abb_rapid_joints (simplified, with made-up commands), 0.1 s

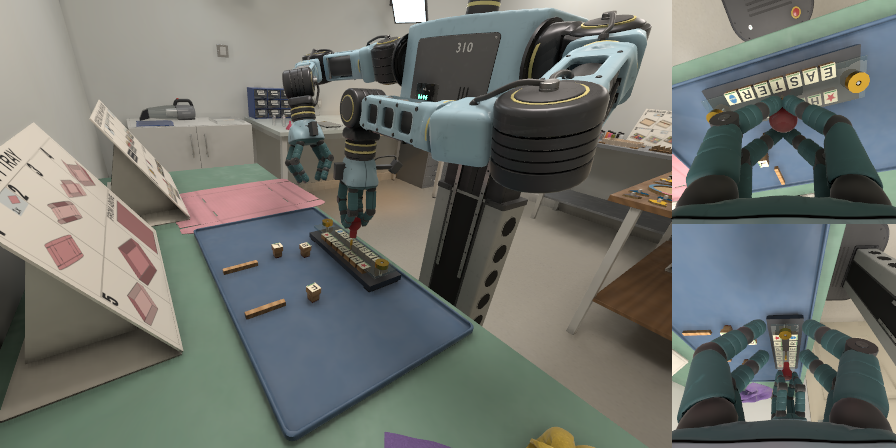R joints 71 79 -84 137 -91 67 56, 330 -185 143, 0 34 -94, -100 0 0, 35, tips 19 -25 131, 19 26 131, -19 25 131, -19 -25 131. L joints 71 22 -91 116 -109 91 170, 326 6 103, 0 1 -100, 26 97 1, 0, tips 20 5 130, 19 -9 130, -19 -7 131, -19 5 131. Torso joints 726. Base. Camera 671 471 374, -49 -75 -44, -85 52 6
T_ROB_R: MoveAbsJ [70.5,79.1,-84.2,137.0,-91.4,67.0,55.7], v10, fine, tool0;
T_ROB_R: g_MoveTo 34.7;
T_ROB_R: Set_thumb [19.0,-25.1,130.8];
T_ROB_R: Set_index [18.6,25.7,130.7];
T_ROB_R: Set_middle [-18.6,24.6,131.2];
T_ROB_R: Set_ring [-18.6,-24.8,131.1];
T_ROB_L: MoveAbsJ [71.1,21.8,-90.7,116.2,-109.1,91.2,169.5], v10, fine, tool0;
T_ROB_L: g_MoveTo 0.0;
T_ROB_L: Set_thumb [19.5,5.5,129.6];
T_ROB_L: Set_index [18.6,-9.1,130.0];
T_ROB_L: Set_middle [-18.6,-7.1,130.8];
T_ROB_L: Set_ring [-18.6,5.2,131.0];
Set_torso [726.5];
Set_base [0.0,0.0,0.0];

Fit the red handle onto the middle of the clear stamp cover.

T_ROB_R: MoveAbsJ [70.5,79.1,-84.2,137.0,-91.3,66.9,55.6], v10, fine, tool0;
T_ROB_R: g_MoveTo 34.4;
T_ROB_R: Set_thumb [19.1,-24.3,130.8];
T_ROB_R: Set_index [18.6,25.5,130.6];
T_ROB_R: Set_middle [-18.6,24.4,131.2];
T_ROB_R: Set_ring [-18.6,-24.6,130.7];
T_ROB_L: MoveAbsJ [70.6,21.4,-90.9,115.6,-109.7,90.5,170.1], v40, fine, tool0;
T_ROB_L: Set_thumb [18.6,0.5,127.8];
T_ROB_L: Set_index [18.6,-0.3,126.1];
T_ROB_L: Set_middle [-18.6,3.8,125.7];
T_ROB_L: Set_ring [-18.6,-5.8,125.9];
Set_base [0.0,-0.1,0.0];
